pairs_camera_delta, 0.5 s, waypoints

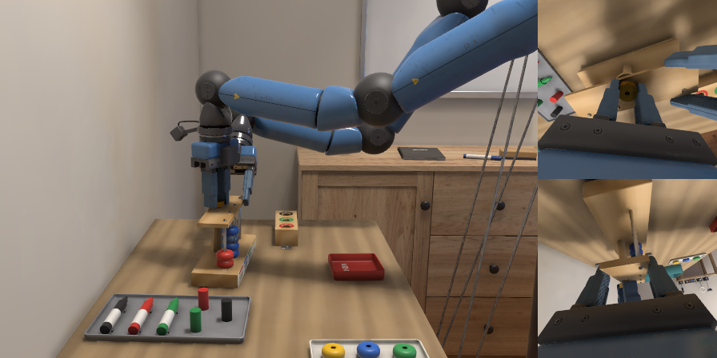R -84 41 1285, -8 85 -52, 99 2 -12, 58. L -106 42 1209, 0 97 23, 58 -18 79, 27. Base. Camera 1213, 0 -97 -22

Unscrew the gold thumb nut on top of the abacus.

R: position x=+0 y=+0 z=+0 grip=-12 | L: position x=+0 y=-1 z=+0 rotation rx=+0.0 ry=-5.4 rz=-1.2 grip=+11 | base forward=+0 left=+0 turn_left=+0.0
